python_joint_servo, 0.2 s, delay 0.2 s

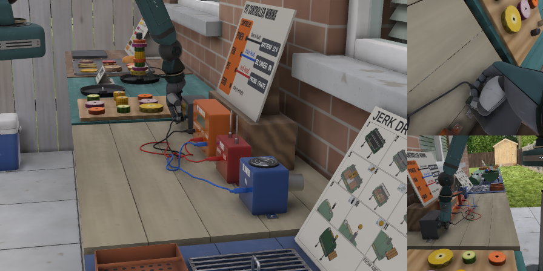R joints 2 67 87 15 -72, 594 -46 31, -5 -57 -82, 39 74 -54, 0, tips 18 36 106, 19 56 108, 7 45 62. Torso joints 788. Base. Camera -503 -1612 514, 58 77 -26, 80 -60 1
arm.servo_j([0.036, 1.171, 1.517, 0.262, -1.252])
arm.gripper.move(0.000)
arm.move_thumb(0.018, 0.036, 0.106)
arm.move_index(0.019, 0.056, 0.108)
arm.move_middle(0.007, 0.045, 0.062)
torso.move(0.788)
base.move(0.000, 0.000, 0.000)

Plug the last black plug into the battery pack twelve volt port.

arm.servo_j([0.034, 1.165, 1.525, 0.253, -1.249])
arm.move_thumb(0.021, 0.050, 0.099)
arm.move_index(0.022, 0.041, 0.098)
arm.move_middle(0.007, 0.045, 0.063)
